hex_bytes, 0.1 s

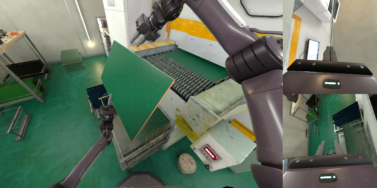R -32 153 538, -67 66 35, 74 54 40, 30. L -192 444 436, 16 -71 68, -74 -55 -40, 1. Base. Head -2 44. Camera 1320, 0 70 71, 100 0 0

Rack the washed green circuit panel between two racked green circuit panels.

7D580283280B804806BA2800800800800800800FFF800800800800800
